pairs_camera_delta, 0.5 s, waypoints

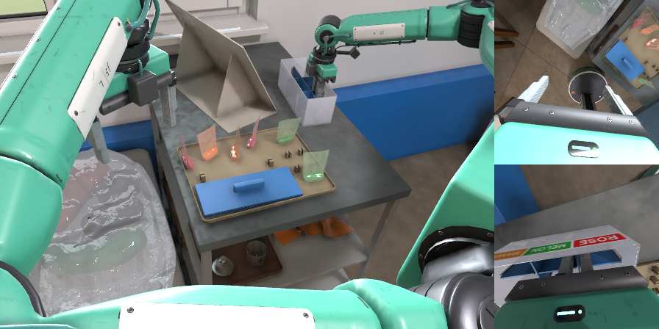R 220 -222 1242, -5 73 68, 26 67 -70, 14. L -163 -44 581, -5 73 68, 66 -48 57, 110. Base. Camera 1530, 5 -73 -68

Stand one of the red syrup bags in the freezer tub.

R: position x=+3 y=-37 z=-40 rotation rx=+0.0 ry=-0.2 rz=-0.1 | L: position x=+0 y=+0 z=+0 rotation rx=+0.1 ry=+0.0 rz=+0.0 | base forward=+0 left=+0 turn_left=+0.0
